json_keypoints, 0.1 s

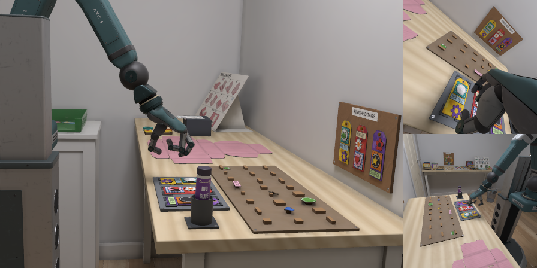R -21 -418 69, 1 8 -100, -22 -97 -8, 28, tips 16 17 107, 16 77 108, 6 43 74. Base. Camera -1214 -300 343, 97 -17 -17, -16 -99 4
{"arm": {"points": [-22.2, -427.2, 188.4, -15.3, -394.3, 70.8, -25.8, -441.2, 66.9], "thumb": [15.7, 17.0, 107.0], "index": [15.9, 77.0, 108.0], "middle": [6.2, 43.3, 73.9]}, "base": [0.0, 0.0, 0.000]}

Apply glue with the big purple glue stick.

{"arm": {"points": [-41.3, -439.2, 225.8, -34.4, -410.3, 107.3, -46.2, -455.0, 104.7], "thumb": [15.6, 18.7, 106.7], "index": [15.9, 75.5, 107.6], "middle": [6.2, 43.4, 74.0]}, "base": [-0.1, 0.0, 0.000]}
